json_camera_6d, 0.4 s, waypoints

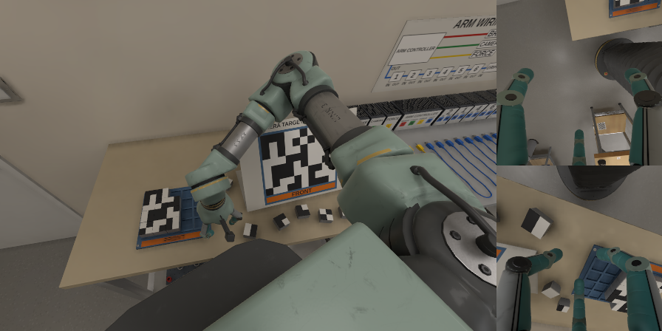R -88 167 621, -2 57 82, -100 -3 0, 60, tips 0 -37 146, 33 19 146, -33 19 146. L -498 162 206, 0 64 77, 86 -40 33, 142, tips 0 82 147, 71 -41 147, -71 -41 147. Base. Head -31 50. Camera 672, 0 -64 -77
{"right": {"position": [-0.088, 0.167, 0.621], "rotation": [-0.025, 0.821, -0.570, -0.999, -0.034, -0.005], "gripper": 0.060, "thumb": [0.000, -0.037, 0.146], "index": [0.033, 0.019, 0.146], "middle": [-0.033, 0.019, 0.146]}, "left": {"position": [-0.498, 0.162, 0.206], "rotation": [-0.516, -0.658, 0.549, 0.857, -0.396, 0.330], "gripper": 0.142, "thumb": [0.000, 0.082, 0.147], "index": [0.071, -0.041, 0.147], "middle": [-0.071, -0.041, 0.147]}, "base": [0.000, 0.000, 0.000], "head": [-0.542, 0.874]}

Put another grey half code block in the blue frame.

{"right": {"position": [0.023, 0.184, 0.631], "rotation": [-0.189, 0.754, -0.629, -0.982, -0.147, 0.118], "gripper": 0.060, "thumb": [0.000, -0.037, 0.146], "index": [0.033, 0.019, 0.146], "middle": [-0.034, 0.020, 0.146]}, "left": {"position": [-0.497, 0.163, 0.206], "rotation": [-0.516, -0.659, 0.548, 0.857, -0.395, 0.331], "gripper": 0.142, "thumb": [0.000, 0.082, 0.147], "index": [0.071, -0.041, 0.147], "middle": [-0.071, -0.041, 0.147]}, "base": [0.000, 0.000, 0.000], "head": [-0.542, 0.874]}
